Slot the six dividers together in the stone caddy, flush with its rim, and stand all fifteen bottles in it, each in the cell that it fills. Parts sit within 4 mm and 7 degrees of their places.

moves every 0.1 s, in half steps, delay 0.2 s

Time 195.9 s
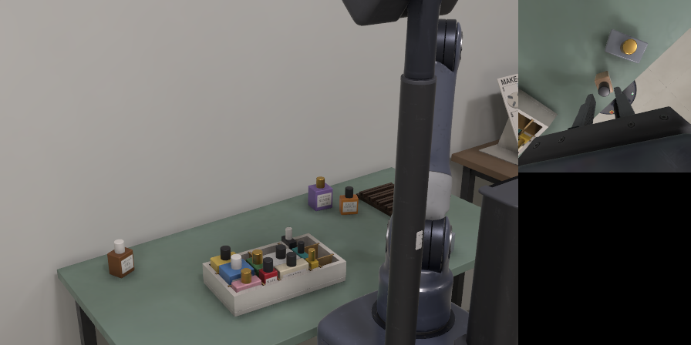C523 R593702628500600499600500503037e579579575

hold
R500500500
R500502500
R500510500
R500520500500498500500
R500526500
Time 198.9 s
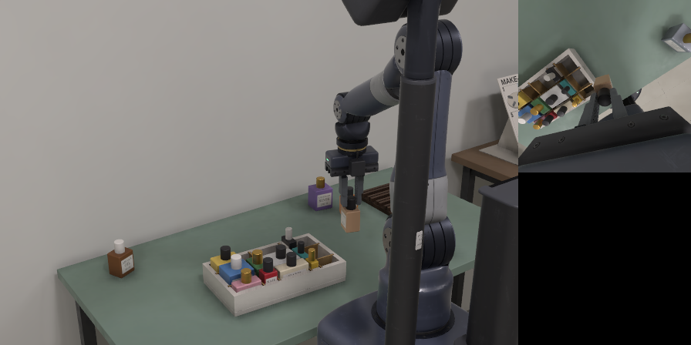C523 R543681621501600500597499525023e571576556

R374496479500482503500
R376500481499484501500
R374506482499484501500
R377522482499484501500
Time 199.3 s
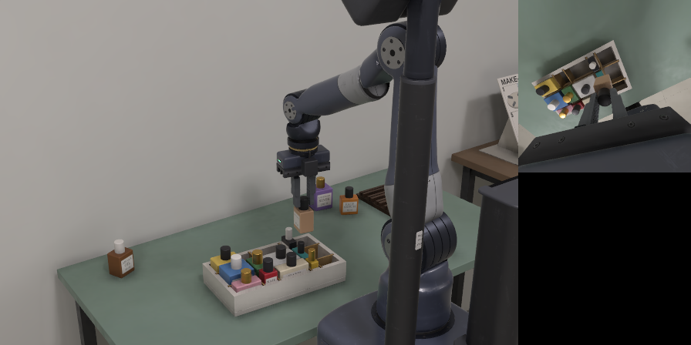C523 R516680617501600500593499537023e563577563

R390538483499486501500
R417550488500490503500
R447556493500494503500
R474548496499496501500
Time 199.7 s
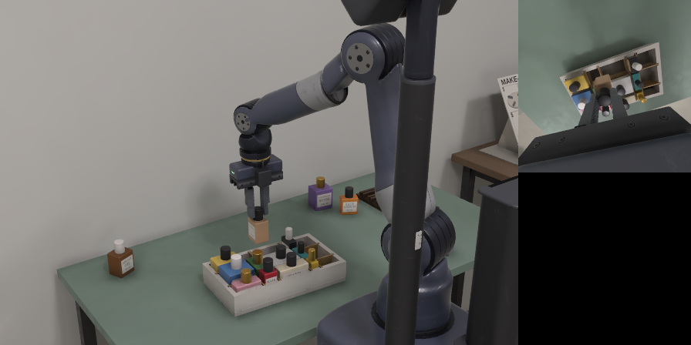C523 R492687614501600500588499547023e548582571

R493530499
R501514499
hold
hold
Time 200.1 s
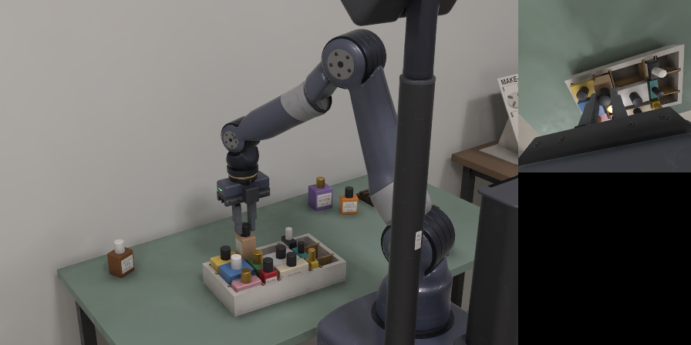C523 R489694614501600500588500548023e542584574

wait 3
R504500501
hold
R503498500
hold
hold
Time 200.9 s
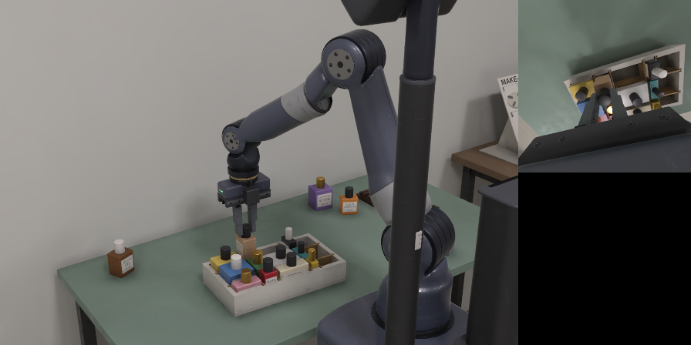C523 R489695614501600500588500548023e542584574

hold
R503502500
R503506500
R503510500
R501510499
R500510500
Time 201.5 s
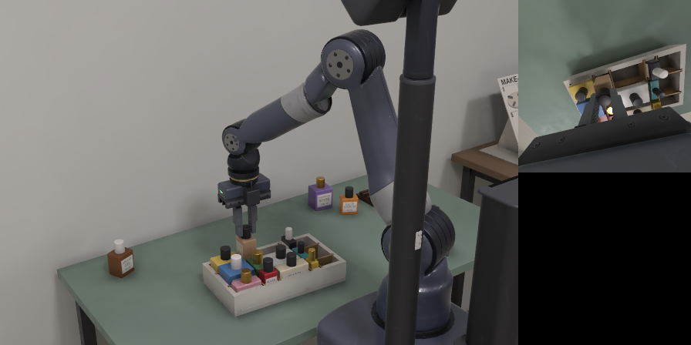C523 R489696614501600500588500548023e542584574

R501510501
R503510500
R503508500
R501508499
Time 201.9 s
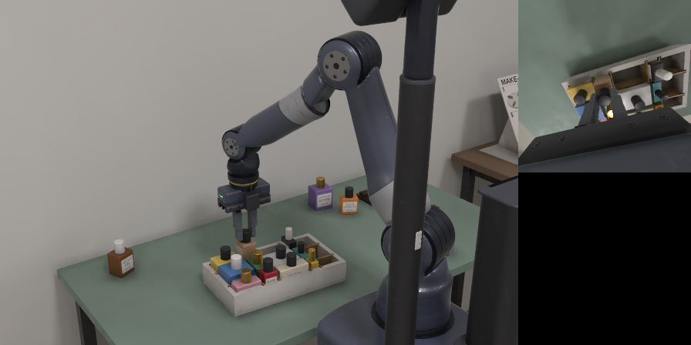C523 R489699614501600500588500548023e541585575

R503510500
R503510500
R501510501
R500510500
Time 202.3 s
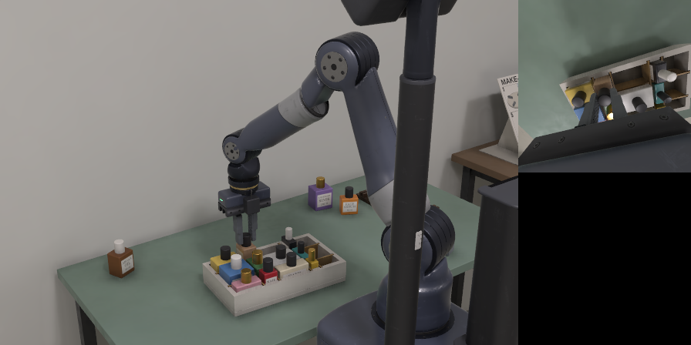C523 R489701614501600500588500548023e539586576

R501510499
R503508500
R503508500
R503510500
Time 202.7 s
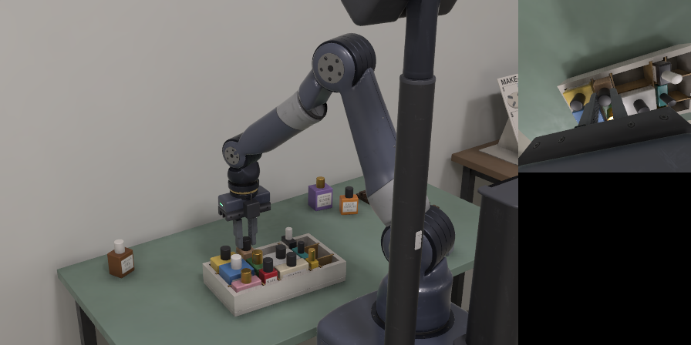C523 R489703614501600500588500548023e538587577

R501510499
R500508500
R501506501
R503504500
